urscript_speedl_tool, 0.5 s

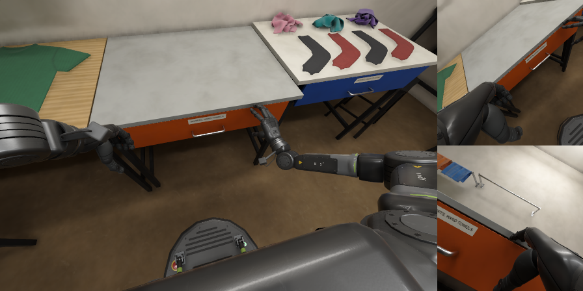R 173 549 465, -41 51 75, -14 -85 50, 96, tips 15 -13 123, 21 103 125, 5 117 122, -12 115 118, -28 103 103. L -242 389 200, 13 98 -14, 5 -15 -99, 61, tips 15 -9 124, 21 -85 125, 4 -85 125, -12 -85 121, -28 -87 109. Base. Head -14 52. Camera 653, 3 85 53, 100 -3 0

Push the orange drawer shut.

speedl(in_tool([0.013, -0.023, -0.086, 0.12, 0.03, -0.02]), a=5) # right
rq_move(0) # right
set_thumb([0.002, 0.002, 0.000]) # right
set_index([0.000, 0.000, 0.000]) # right
set_middle([-0.002, -0.024, 0.007]) # right
set_ring([-0.001, -0.025, 0.011]) # right
set_little([0.000, 0.000, 0.000]) # right
speedl(in_tool([0.000, 0.000, 0.000, 0.00, 0.00, 0.00]), a=5) # left
rq_move(94) # left
set_thumb([0.000, 0.000, 0.000]) # left
set_index([0.000, 0.000, 0.000]) # left
set_middle([0.000, 0.000, 0.000]) # left
set_ring([0.000, 0.000, 0.000]) # left
set_little([0.000, 0.000, 0.000]) # left
set_base([0.000, 0.000, 0.000])
set_head([0.00, 0.00])
